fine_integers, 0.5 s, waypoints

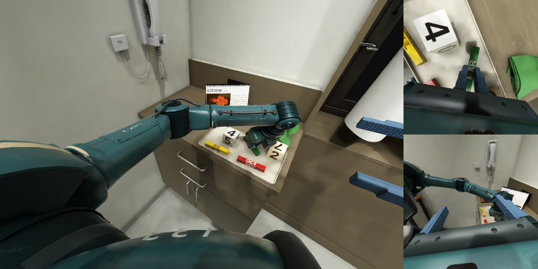R 357 -120 279, 16 98 -7, 97 -14 18, 110. L 560 42 24, 27 27 -93, 69 -72 -1, 16. Base. Head 27 43. Camera 104 37 454, 66 33 -68, 45 -89 0
35742,-12003,27943,-12975,-13270,-14131,11000,55977,4219,2363,-27316,-10928,-5316,1575,0,0,0,4672,7444

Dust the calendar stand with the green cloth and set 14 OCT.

35742,-12002,27944,-12974,-13268,-14131,11000,55570,6508,8532,-26978,-11597,-5254,674,2,-1,0,4661,7419
